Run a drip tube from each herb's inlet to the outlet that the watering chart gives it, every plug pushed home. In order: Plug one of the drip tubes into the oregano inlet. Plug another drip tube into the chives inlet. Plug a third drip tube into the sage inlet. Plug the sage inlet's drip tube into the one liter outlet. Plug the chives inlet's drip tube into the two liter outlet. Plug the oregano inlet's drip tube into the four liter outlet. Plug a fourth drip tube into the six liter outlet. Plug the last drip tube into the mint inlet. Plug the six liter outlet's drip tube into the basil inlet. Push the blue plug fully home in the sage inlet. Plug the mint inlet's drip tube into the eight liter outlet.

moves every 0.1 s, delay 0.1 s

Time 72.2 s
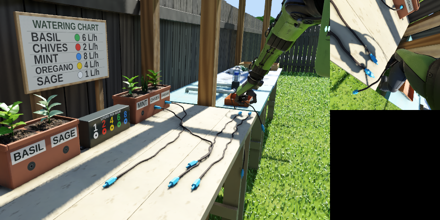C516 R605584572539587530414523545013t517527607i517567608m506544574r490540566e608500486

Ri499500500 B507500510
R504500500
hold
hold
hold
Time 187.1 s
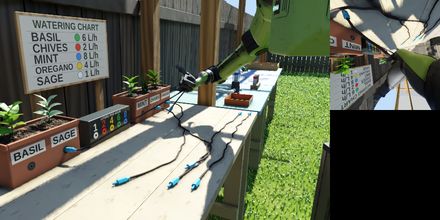C516 R515542526409459489480564426075t515488623i516611622m506544574r490540566e588504492

R510499504i498495501
R510499504501499497500i498492502
R511499504i498492502
R511499504i498492502m500499500
R511499504500499498500i498492503
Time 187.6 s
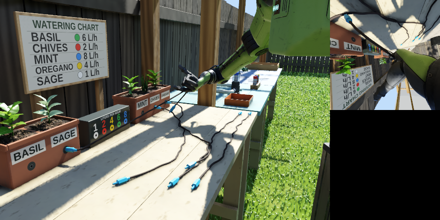C516 R518543527409460490480564426071t515488623i516605623m506544574r490540566e588505492

R510499504i498491503m500500501
R510499503i498492502
R511498503501498497500i498493501
R512499504
R512499504501499497500
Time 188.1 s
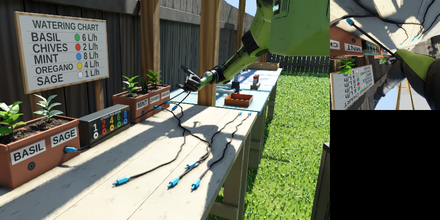C516 R521543529409460492480563425067t515488623i515595626m506544575r490540566e588505492

R502500501500500500500m500499499
R499498500501499499500i498499500
R502498500
Rm500500499
Ri499500500
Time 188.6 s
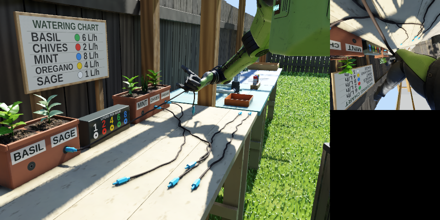C516 R521543529409460493479563425066t515488623i515594626m506543575r490540566e588505492

hold
Ri499500500
Ri499500500
Ri499500500m499499499
Ri499500500
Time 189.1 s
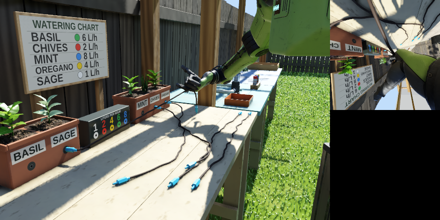C516 R521543529409460492479563425067t515488623i515595626m507544574r490540566e588505492

Ri499500500
Ri499501500
hold
Ri499500499
Ri499499499
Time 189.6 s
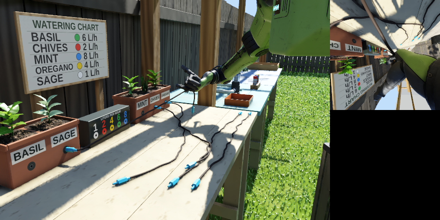C516 R521543529409460492479563425068t515488623i515598626m506543574r490540566e588505492

Ri499501499
hold
Ri498500500
hold
Ri498498501m500500501
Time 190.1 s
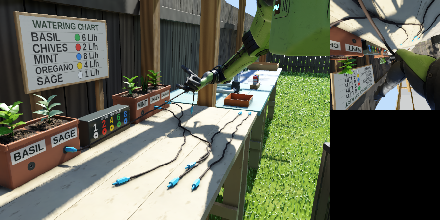C516 R521543529409460492479563425068t515488623i516598625m506543574r490540566e588505492

Ri499497501
Ri499496501
hold
hold
hold
hold
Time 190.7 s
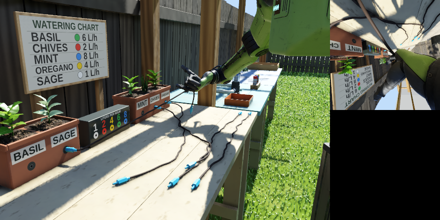C516 R521543529408460492479563425068t515488623i516598626m506543574r490540566e588505492

Ri498496501
Rm501501500
hold
Ri499497500m500501500
hold
Ri499499500
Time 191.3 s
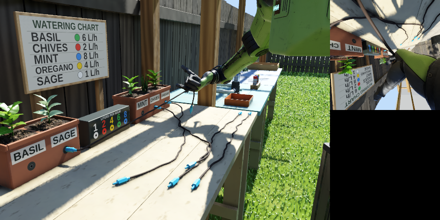C516 R521543529408460492479563425067t515488623i515597626m507544574r490540566e588505492

Ri499501500
hold
hold
Ri499499500
Ri499500500m499499500
hold
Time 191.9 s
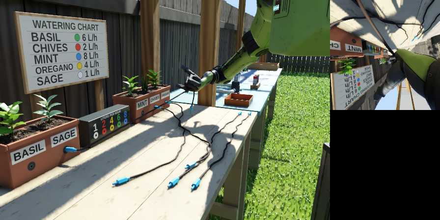C516 R521543529408461492479563425068t515488623i515597626m507544575r490540566e588505492

hold
hold
Ri499500499m500499499
hold
Ri499501499
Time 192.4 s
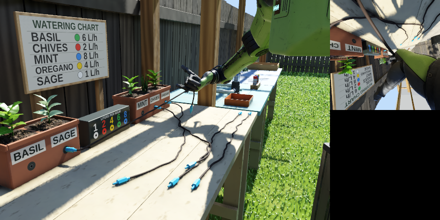C516 R521543529408461492479563425068t515488623i515598626m506544575r490540566e588505492

Rt503502501i500507499m500499500
Rt528517502i502515495m499501514r500499505
Rt554548492i506530485m498525543r499506530
Rt555576472i508532478m498577545r495544553
Rt522588455i507529476m499606510r488596530
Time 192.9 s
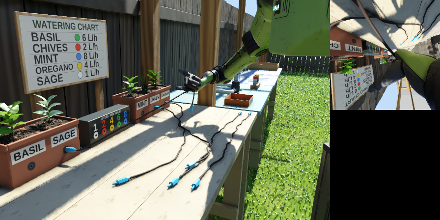C516 R521543529408461492479563425059t546506625i519615620m505545595r491539577e588505492

Rt488569460i504515486m500582482r493593501
Ri501507492m501539474r500558477
Rt488512493i500501499m501503496r503511492
Rt492501503i500495505m501481513r502496503
Rt491492511i501487512m501424519r503450520
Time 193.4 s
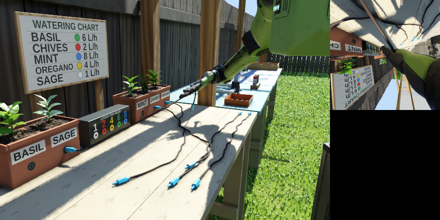C516 R521543529408461492480563425032t562599576i528642599m503651604r482641602e588505492

Rt484485515i501475518m502397481r506408495
Rt478482512i501481513m502420445r507411455
Rt483487507m501466448r505454441
Rt490493503i500489505r501491461
Ri499489504m500500493
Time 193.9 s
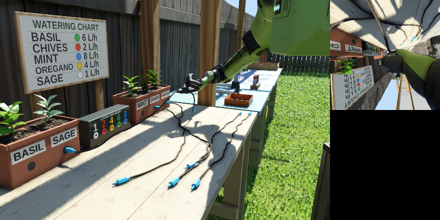C516 R522543529408461491481564425000t537582594i529618618m505540573r490537573e588504492

R500499499500500500500t499498501i499490504m500501495r500500495
Rt500499500m500501496
Rt500499499
Rt499500499i500499500
Ri500501500
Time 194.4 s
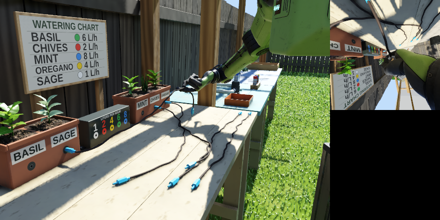C516 R522543529408461491481564425000t534578595i528606623m505540564r490538559e588504492

Ri500502499
Ri500503499
hold
Ri500502499
hold
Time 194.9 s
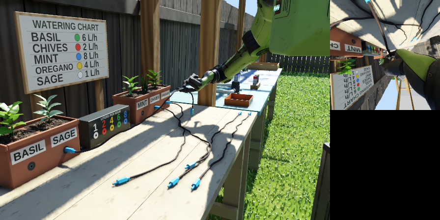C516 R522543529408461491481564425000t533578594i529609622m505540564r490538558e588504492

R496500496499499499500
R486502486496497497500
R475505475494495496500
R467508466494495496500
R464509462496496496500
